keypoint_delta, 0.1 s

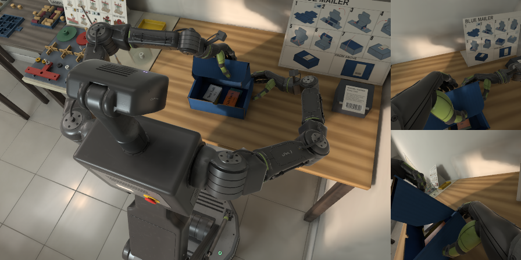R 106 928 695, -89 41 -18, -19 1 98, 86, tips 15 -3 124, 21 98 125, 4 98 126, -12 98 121, -28 98 106. L 24 794 695, 42 85 -31, -32 -17 -93, 61, tips 16 -9 125, 21 -84 126, 4 -85 125, -12 -86 121, -27 -87 109. Base. Camera 1866, -12 87 48, 99 14 0

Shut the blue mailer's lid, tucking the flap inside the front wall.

R500500500499500504501500495t500500500i500500500m500500500r500500500l500500501 L491510470509517533507493526t497497500i500500500m500501500r500500500l500500500 B500500500
